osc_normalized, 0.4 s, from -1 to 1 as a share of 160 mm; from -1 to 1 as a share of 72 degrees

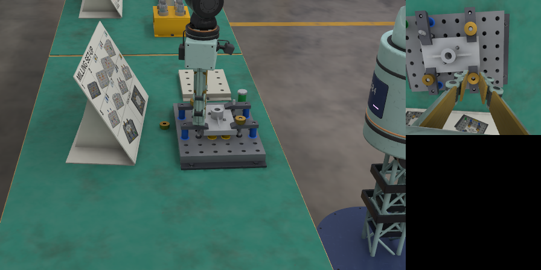R 725 160 99, 0 0 -100, 19 98 0, 28. Camera 902 1644 904, -11 -86 -50, -99 11 3

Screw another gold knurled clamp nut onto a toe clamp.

[0.000, 0.001, -0.001, 0.002, 0.002, -0.488, 1.00]
